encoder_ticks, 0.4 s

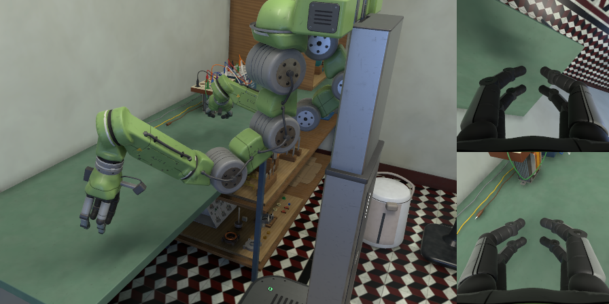R joints -12 -38 70 77 101 105 -54, 493 -293 118, 41 -64 -65, -88 -47 -9, 24, tips 18 -20 147, 18 20 147, -18 20 147, -18 -20 147. L joints 55 -4 52 81 122 154 -6, 364 554 143, 23 12 -97, -36 93 3, 22, tips 18 19 146, 18 -19 147, -18 -19 146, -18 19 146. Torso joints 690. Base. Camera -270 1155 742, 40 -81 -44, -89 -45 3
1913,1612,2845,2920,3202,3246,1437,24,18,-20,147,18,20,147,-18,20,147,-18,-20,147,2678,1998,2640,2971,3435,3805,1980,22,18,19,146,18,-19,147,-18,-19,146,-18,19,146,690,0,0,2048

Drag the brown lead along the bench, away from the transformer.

1924,1695,2821,2851,3222,3215,1431,24,18,-20,147,18,20,147,-18,20,147,-18,-20,147,2677,2002,2637,2970,3436,3803,1982,22,18,19,146,18,-19,147,-18,-19,146,-18,19,146,690,0,0,2048
